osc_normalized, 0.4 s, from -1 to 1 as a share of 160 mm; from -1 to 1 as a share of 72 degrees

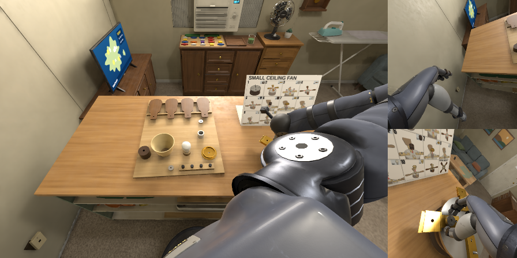R 155 -597 139, 0 0 -100, -32 -95 0, 36, tips 15 21 125, 24 72 126, 7 72 125, -10 40 66, -21 39 60. L 380 332 432, 0 0 -100, -100 0 0, 96, tips 15 12 123, 21 -106 124, 4 -106 125, -13 -107 122, -28 -104 102. Base. Head -40 50. Camera 109 -49 715, 49 -41 -77, -64 -77 0

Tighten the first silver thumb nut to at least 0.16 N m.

[-0.002, 0.007, 0.000, 0.001, 0.004, 0.102, 0.60, 0.000, 0.030, 0.000, 0.000, -0.051, 0.000, 0.000, -0.041, 0.000, 0.000, 0.000, 0.000, 0.000, 0.000, 0.000, 0.000, 0.000, 0.000, 0.000, 0.000, 0.000, -1.00, 0.000, 0.000, 0.000, 0.000, 0.000, 0.000, 0.000, 0.000, 0.000, 0.000, 0.000, 0.000, 0.000, 0.000, 0.000, 0.000, 0.000, 0.000, 0.000, 0.000]
